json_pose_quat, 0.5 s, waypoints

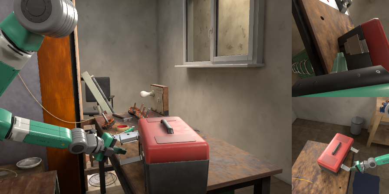R 295 -240 58, 30 -85 -43, -12 -48 87, 0. Base. Camera -638 -32 429, 94 -32 -14, -33 -94 -3
{"arm": {"position": [0.295, -0.240, 0.058], "rotation": [0.508, 0.846, 0.027, 0.163], "gripper": 0.000}, "base": [0.000, 0.000, 0.000]}

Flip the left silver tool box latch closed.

{"arm": {"position": [0.317, -0.237, 0.108], "rotation": [0.519, 0.838, 0.032, 0.162]}}
